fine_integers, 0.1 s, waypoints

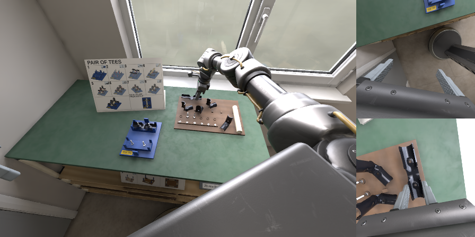R 688 -433 44, 12 17 -98, 84 -55 0, 32. L 421 290 333, 0 0 -100, -87 -50 0, 110. Base. Camera 121 -33 654, 57 -27 -77, -43 -90 0
68796,-43298,4448,-26680,-14408,-2814,3179,42131,29028,33320,27191,-15710,50,11000,0,0,0

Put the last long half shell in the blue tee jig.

68238,-41975,7131,-26640,-14418,-2826,2477,42105,28992,33277,27193,-15817,60,11000,3,1,-1
